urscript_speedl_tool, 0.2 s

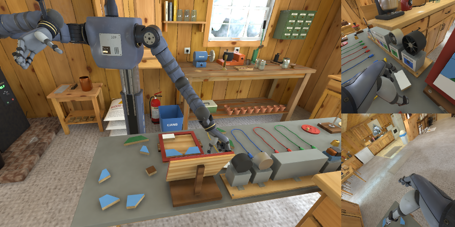R -442 118 572, 60 52 -61, -77 17 -61, 96, tips 15 -12 123, 21 106 124, 4 106 125, -13 107 122, -28 104 102. L 246 574 566, -10 90 -42, -98 -1 21, 53, tips 15 0 125, 15 -93 125, 6 -44 74, -10 -40 66, -22 -39 59. Base. Camera 1428, 1 51 86, 100 -2 0

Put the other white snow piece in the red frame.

speedl(in_tool([0.000, 0.000, 0.000, 0.00, 0.00, 0.00]), a=5) # right
rq_move(0) # right
set_thumb([0.000, 0.000, 0.000]) # right
set_index([0.000, 0.000, 0.000]) # right
set_middle([0.000, 0.000, 0.000]) # right
set_ring([0.000, 0.000, 0.000]) # right
set_little([0.000, 0.000, 0.000]) # right
speedl(in_tool([0.024, -0.084, 0.046, 0.18, 0.01, -0.34]), a=5) # left
rq_move(114) # left
set_thumb([0.000, 0.000, 0.000]) # left
set_index([0.000, 0.000, 0.000]) # left
set_middle([0.000, 0.000, 0.000]) # left
set_ring([0.000, 0.000, 0.000]) # left
set_little([0.000, 0.000, 0.000]) # left
set_base([0.000, 0.000, 0.00])
